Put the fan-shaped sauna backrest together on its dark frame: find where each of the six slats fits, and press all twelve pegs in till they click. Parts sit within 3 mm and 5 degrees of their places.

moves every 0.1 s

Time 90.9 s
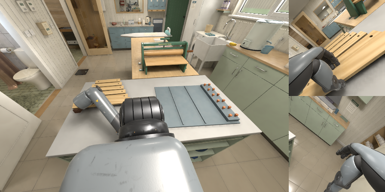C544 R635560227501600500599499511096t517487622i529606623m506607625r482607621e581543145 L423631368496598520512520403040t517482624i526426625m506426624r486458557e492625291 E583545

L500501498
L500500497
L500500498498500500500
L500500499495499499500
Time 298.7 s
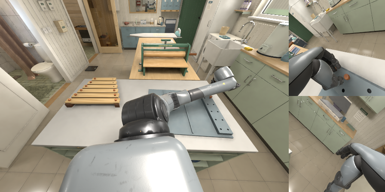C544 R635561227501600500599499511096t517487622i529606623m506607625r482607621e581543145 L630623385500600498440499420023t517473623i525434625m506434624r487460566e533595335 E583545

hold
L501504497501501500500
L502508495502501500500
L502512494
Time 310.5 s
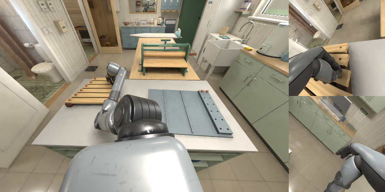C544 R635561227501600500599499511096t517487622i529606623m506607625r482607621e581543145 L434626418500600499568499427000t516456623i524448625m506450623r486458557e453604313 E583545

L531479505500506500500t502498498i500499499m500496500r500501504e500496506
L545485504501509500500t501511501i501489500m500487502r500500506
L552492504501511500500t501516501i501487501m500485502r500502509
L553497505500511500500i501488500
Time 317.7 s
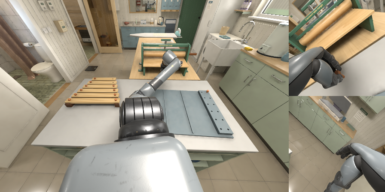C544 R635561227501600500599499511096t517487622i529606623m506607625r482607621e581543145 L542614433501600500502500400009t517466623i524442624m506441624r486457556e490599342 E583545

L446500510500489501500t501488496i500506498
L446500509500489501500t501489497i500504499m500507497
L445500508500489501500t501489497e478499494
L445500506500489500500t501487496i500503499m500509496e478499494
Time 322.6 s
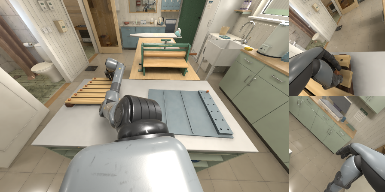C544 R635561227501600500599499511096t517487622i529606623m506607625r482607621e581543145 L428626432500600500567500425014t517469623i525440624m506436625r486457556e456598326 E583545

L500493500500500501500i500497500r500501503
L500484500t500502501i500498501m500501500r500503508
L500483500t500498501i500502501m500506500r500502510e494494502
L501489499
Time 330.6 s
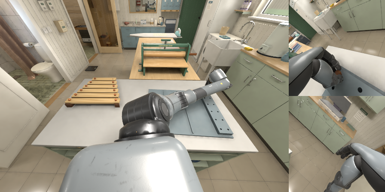C544 R635561227501600500599499511096t517487622i529606623m506607625r482607621e581543145 L632632399500600500445500416012t517468624i525440625m506441625r487460566e542591332 E583545

Lt500496499i500501500m500502499
Lt501488496i500504498m500505497r500500498
L500498500t502485496i500504498m500507497r500500497
L500490500t501488496i500505498
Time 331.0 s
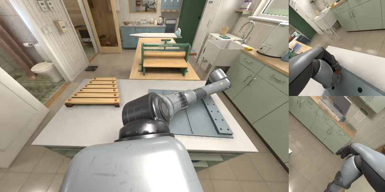C544 R635561227501600500599499511096t517487622i529606623m506607625r482607621e581543145 L632632399500600500446500416009t517466623i525440624m506441624r487460565e542591332 E583545

L499479500t501488497i500506498m500508497r500500497
L493468503500499501500r500500497e495494509
L485464507500497501500e490494512
L471470513500495500500t501488496i499507498r500500497
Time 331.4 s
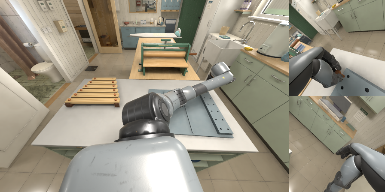C544 R635561227501600500599499511096t517487622i529606623m506607625r482607621e581543145 L629620400500600500447500415009t517466623i525441624m506441625r487460561e539589335 E583545

L457479519500492500500t501486495m500509496
L450489523499490500500t501484494i499508497r500499497
L449496523499490500500t501483494i499509497m500510496
L448499522500490501500r500499498
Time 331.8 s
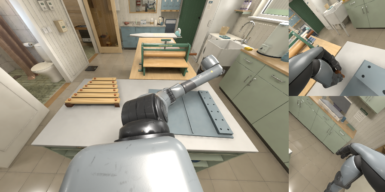C544 R635561227501600500599499511096t517487622i529606623m506607625r482607621e581543145 L609614409501600500459500409008t517466623i525441624m506441625r487459558e526593340 E583545

L448500521500490501500m500510495r500499498
L448500520500490501500
L447500520500490501500
L447500519500490500500
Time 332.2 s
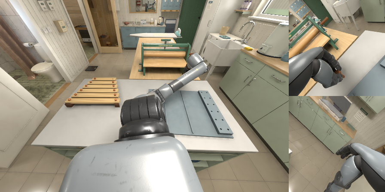C544 R635561227501600500599499511096t517487622i529606623m506607625r482607621e581543145 L586614419500600500474500404008t517466623i525441624m506441625r487458556e513597342 E583545

L447500518500490500500
L447500517500490501500
L447500517500490501500e473502500
L447501516499490501500t501489497i500506498m500507497r500499500e474501500
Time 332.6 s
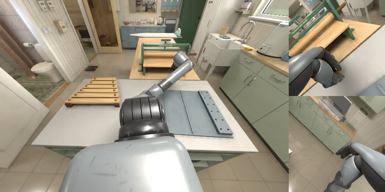C544 R635561227501600500599499511096t517487622i529606623m506607625r482607621e581543145 L562614427500600500489500401008t517466623i525441624m506441624r487458556e500599342 E583545

L447500515500490500500e476502498
L446500514500489500500t501488496e477502497
L446500513500489501500t500488496
L446500512500490501500t501487496
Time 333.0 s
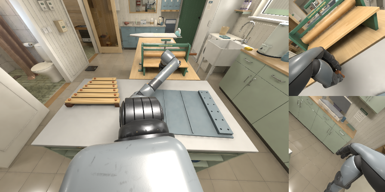C544 R635561227501600500599499511096t517487622i529606623m506607625r482607621e581543145 L539614433500600500505500400008t517466623i525441624m506441625r486457556e490599341 E583545

L446500512500490501500t500488496
L445500511500490501500t501486496m500508497
L445500510500490500500t500488496m500507497
L445500510500490500500
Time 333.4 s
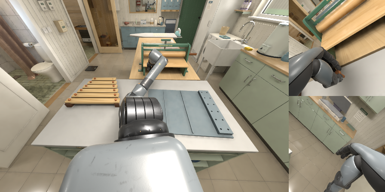C544 R635561227501600500599499511096t517487622i529606623m506607625r482607621e581543145 L514613438500600500520500402008t517466623i525441624m506441625r486457556e482600339 E583545

L445500509500490501500t501487495m500508496e481495498
L445500508500490501500t501485495i499507498m500509496
L445499507500490500500t501487496m500508496
L445500506500490500500i500506498
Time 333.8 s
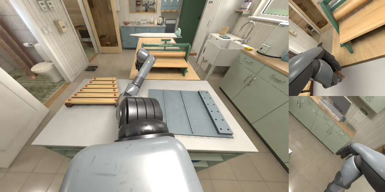C544 R635561227501600500599499511096t517487622i529606623m506607625r482607621e581543145 L490613442500600499535499406008t517466623i525441625m506441625r486457556e475598338 E583545

L445500506500490501500t501486495i499507497
L445499505500490501500t501484495i499508497m500509496
L445499504501490501500t501485495i500506497m500508496
L444500503501489501500t501488496i500505498m500507497e484490500
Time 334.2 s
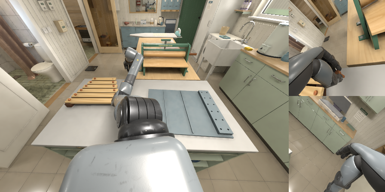C544 R635561227501600500599499511096t517487622i529606623m506607625r482607621e581543145 L465613444500600500548500412008t517466623i525441624m506441624r486457556e469595338 E583545

L444500503500489500500t501486495i500506497m500508496e485487501
L445499502500490500500t501484495i499508498m500509496
L445500501500491501500t502483494
L447502501501492501500
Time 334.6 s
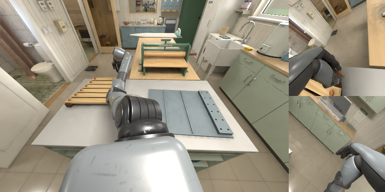C544 R635561227501600500599499511096t517487622i529606623m506607625r482607621e581543145 L441613445500600499561499421008t517466623i525441624m506441625r486457556e463588339 E583545

L451504500501494501500i499508497m500510495
L463506499
L477507499
L490505500
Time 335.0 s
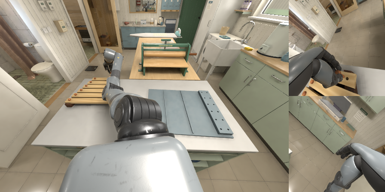C544 R635561227501600500599499511096t517487622i529606623m506607625r482607621e581543145 L424616445500600500565500424008t518466623i525441624m506441624r486457556e460584340 E583545

Lt500489497i500505498m500507497
hold
hold
L500500500500499500500
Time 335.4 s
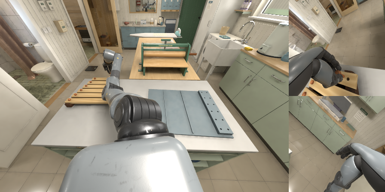C544 R635561227501600500599499511096t517487622i529606623m506607625r482607621e581543145 L423616445499600500565500424009t517466623i525441624m506441624r486457556e460584340 E583545

L500502500
L502504499500500500500
L502505499
L502505499
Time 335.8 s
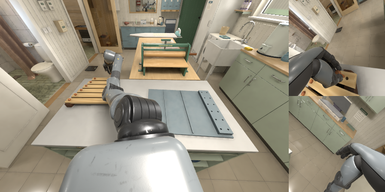C544 R635561227501600500599499511096t517487622i529606623m506607625r482607621e581543145 L424617445499600500566500425009t517466623i525441624m506441624r486457556e460585340 E583545

L502505499
L501505499
L500506499
L500506499
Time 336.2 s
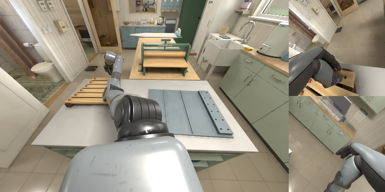C544 R635561227501600500599499511096t517487622i529606623m506607625r482607621e581543145 L424620445499600500566500425009t517466623i525441624m506441624r486457556e460586339 E583545

L500505500
L500504500
L500504500
L500505500
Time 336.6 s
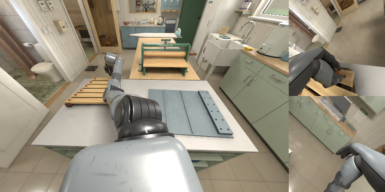C544 R635561227501600500599499511096t517487622i529606623m506607625r482607621e581543145 L424622445499600500566500425009t517466623i525441624m506441624r486457556e461586339 E583545

L501505500
L501505500
L500505500
L500506500
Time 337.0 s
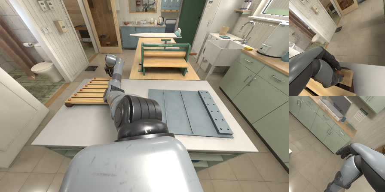C544 R635561227501600500599499511096t517487622i529606623m506607625r482607621e581543145 L424624445499600500566500425009t517466623i525441624m506441624r486457556e461587339 E583545

L500504500
Lt501487496
Lt501485495i500506498m500508496
Lt501483494i499507498m500509496
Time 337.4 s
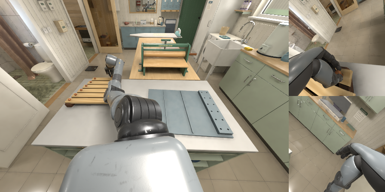C544 R635561227501600500599499511096t517487622i529606623m506607625r482607621e581543145 L425625445499600500566500425008t517466623i525441624m506441624r486457556e461587339 E583545

Lt501484494
Lt500493498i500503499m500504499
Lt500501500i500500499m500499500
Lt500502500i500499500
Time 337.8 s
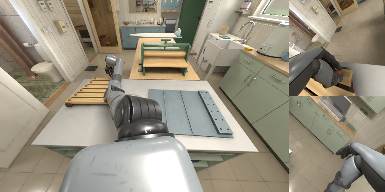C544 R635561227501600500599499511096t517487622i529606623m506607625r482607621e581543145 L425625445499600500566501425010t517467623i525441624m506441625r486457556e461587339 E583545

Lt500502500i500498500m500498500
Lt500502500i500498500m500498500
Lt500503500i500497500m500497500
Lm500497500
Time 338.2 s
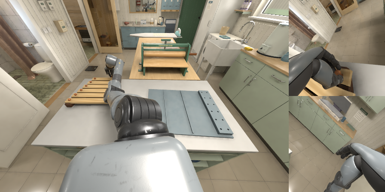C544 R635561227501600500599499511096t517487622i529606623m506607625r482607621e581543145 L424626445499600500566500425016t517470623i525438624m506438625r486457556e461587339 E583545

Lt500501500m500497500r500501502
L499493500500500499500i500498500r500502506
L499484500i500500501m500501500r500503510
L501483501t500496500i500503500m500505500
